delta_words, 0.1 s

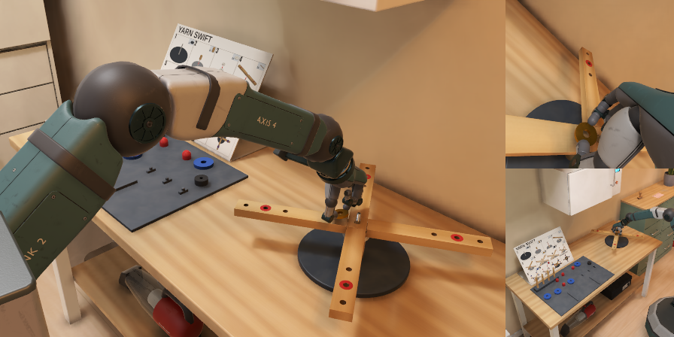R 179 557 804, 0 100 0, 73 0 68, 17, tips 17 22 107, 18 62 108, 6 45 64. Base. Camera 655, 1 49 87, 100 -1 0

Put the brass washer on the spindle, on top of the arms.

R up 3 tipaway 0 close 15t500502498i501495498m500500500 B500500500
